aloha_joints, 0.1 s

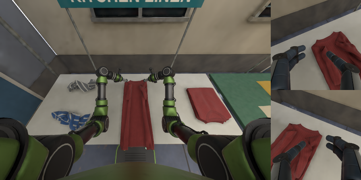R joints 2 21 99 50 -101 60, 676 -117 958, 63 25 -74, 48 -87 12, 54, tips 0 -36 146, 12 35 146, -12 35 146. L joints 1 22 98 50 -101 60, 677 116 957, 62 -25 -74, -49 -86 -12, 56, tips 0 37 145, 12 -36 147, -12 -36 146. Torso joints 586. Base. Head 0 55. Camera 107 0 1581, 57 0 -82, 0 -100 0
[0.026, 0.377, 1.718, 0.876, -1.766, 1.045, 0.44, 0.000, 0.037, 0.145, 0.012, -0.036, 0.147, -0.012, -0.036, 0.146, 0.026, 0.371, 1.728, 0.872, -1.760, 1.047, 0.43, 0.000, -0.036, 0.146, 0.012, 0.035, 0.146, -0.012, 0.035, 0.146, 0.586, 0.000, 0.000, 0.000, 0.000, 0.960]

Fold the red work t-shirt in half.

[0.026, 0.375, 1.714, 0.875, -1.761, 1.039, 0.44, 0.000, 0.036, 0.145, 0.012, -0.036, 0.147, -0.012, -0.036, 0.146, 0.026, 0.370, 1.725, 0.871, -1.757, 1.043, 0.44, 0.000, -0.037, 0.146, 0.012, 0.035, 0.147, -0.012, 0.036, 0.146, 0.561, 0.000, 0.000, -0.001, -0.001, 0.957]
